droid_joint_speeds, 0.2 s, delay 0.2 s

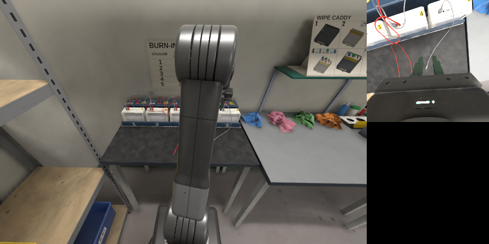R joints 9 25 77 0 66 -1, 569 -150 220, 21 -4 -98, -14 -99 1, 24. Torso joints 368. Base. Head 3 38. Camera -82 4 623, 79 4 -62, 5 -100 0

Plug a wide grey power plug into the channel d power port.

[-0.16, -0.02, -0.02, 0.08, 0.65, 0.41, 0.33, 0.000, 0.000, 0.000, 0.00, 0.00, 0.00]
